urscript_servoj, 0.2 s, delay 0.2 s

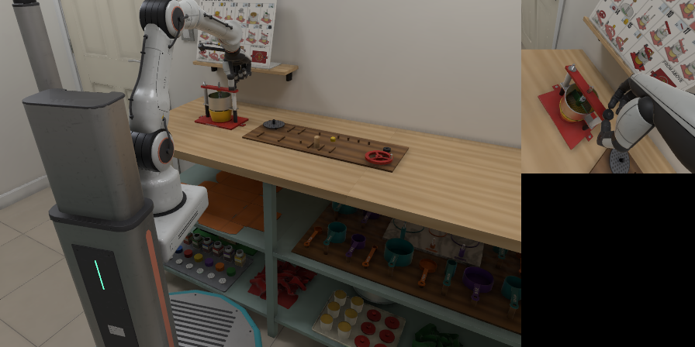R joints 6 20 89 6 40 -36, 751 -10 1024, 3 0 -100, 99 17 3, 18, tips 24 39 155, 24 94 156, 9 61 105, -14 57 93, -30 55 84. Torso joints 467. Base. Camera -795 -582 1495, 84 25 -48, 27 -96 -3
servoj([0.0967, 0.3433, 1.5559, 0.1057, 0.6984, -0.6329])
rq_move(222)
set_thumb([0.024, 0.039, 0.155])
set_index([0.024, 0.094, 0.156])
set_middle([0.009, 0.061, 0.105])
set_ring([-0.014, 0.057, 0.093])
set_little([-0.030, 0.055, 0.084])
set_torso([0.467])
set_base([0.000, 0.000, 0.0000])

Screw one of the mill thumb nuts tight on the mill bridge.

servoj([0.0970, 0.3444, 1.5552, 0.0995, 0.6965, -0.6213])
rq_move(233)
set_thumb([0.024, 0.044, 0.155])
set_index([0.024, 0.089, 0.156])
set_base([0.000, 0.000, 0.0002])
